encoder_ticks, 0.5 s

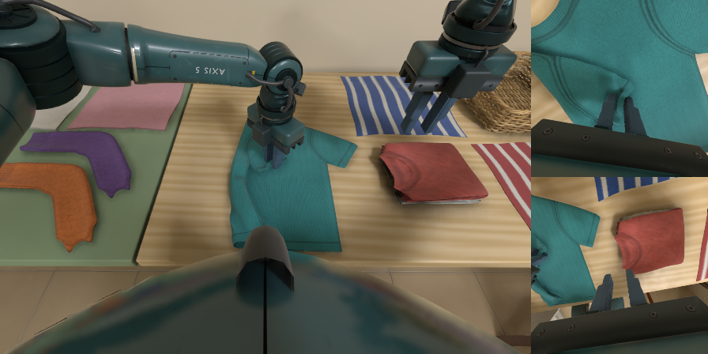R joints 112 56 -101 110 -76 93 -127, 421 -248 160, 0 0 -100, 0 -100 0, 23. L joints 95 7 -107 79 -82 76 -157, 474 -17 16, 0 2 -100, -74 -68 -1, 16. Torso joints 304. Base. Head 0 52. Camera 104 0 425, 62 0 -79, 0 -100 0
3326,2686,899,3299,1187,3109,601,23,3128,2127,831,2951,1113,2910,266,16,304,0,0,2048,2047,2639

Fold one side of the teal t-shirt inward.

3326,2686,899,3298,1187,3109,601,23,3126,2131,831,2946,1112,2911,256,8,304,0,0,2048,2049,2638
